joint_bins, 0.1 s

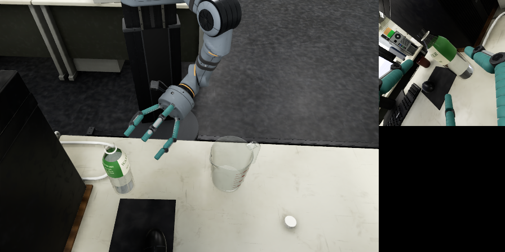R joints -8 -23 102 103 -139 100 -3, 594 -81 139, 67 -70 -24, -73 -68 -5, 118. Torso joints 851. Camera 1078 -26 737, -66 11 -74, 17 98 0

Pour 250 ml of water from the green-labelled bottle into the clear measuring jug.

131 125 133 124 123 134 122 235 128
